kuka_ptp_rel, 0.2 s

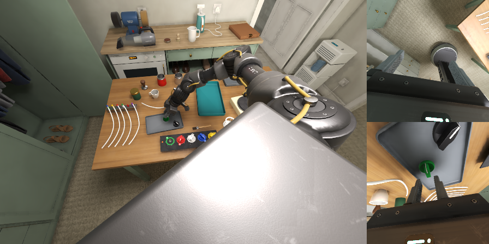R joints 69 45 -108 85 -27 -3 71, 569 -266 58, 29 41 -87, -81 58 0, 30. L joints -29 134 21 113 -60 28 140, 448 447 410, 0 0 -100, 0 -100 0, 110. Torso joints 885. Base. Head -38 57. Camera 104 -44 747, 42 -33 -84, -62 -78 0

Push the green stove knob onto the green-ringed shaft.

R: PTP_REL {A1 -1.96, A2 -1.19, A3 0.07, A4 -2.57, A5 1.48, A6 0.55, A7 -1.18}
L: PTP_REL {A1 0.08, A2 0.01, A3 0.05, A4 0.17, A5 -0.02, A6 -0.04, A7 0.15}
